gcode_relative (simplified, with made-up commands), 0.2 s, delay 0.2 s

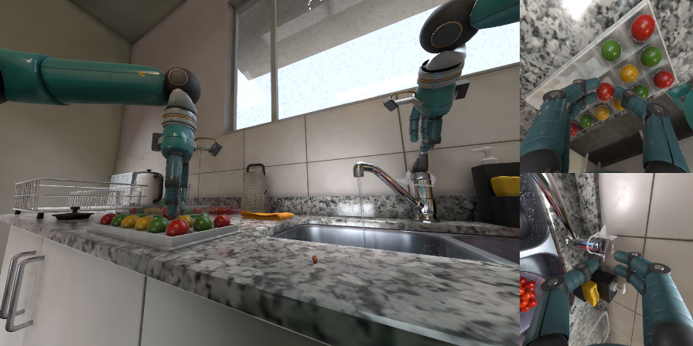R 717 -111 372, 82 0 -57, 57 -1 82, 21, tips 0 -20 145, 12 19 147, -12 19 147. L 367 331 215, 0 0 -100, -63 -78 0, 20, tips 0 19 146, 12 -16 146, -12 -20 147. Base. Head 29 -9. Camera 165 41 228, 86 48 15, 49 -87 0

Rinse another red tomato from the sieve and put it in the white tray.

T1 G91 G1 X0.0 Y0.0 Z0.0 A0.0 B0.0 C0.0 S21.8
T2 G91 G1 X-0.2 Y0.2 Z-2.3 A0.0 B0.0 C0.0 S21.5
T2 M100 (thumb) 0.0 4.1 0.6
T2 M100 (index) 0.0 -2.8 0.4
T2 M100 (middle) 0.0 -4.2 0.6
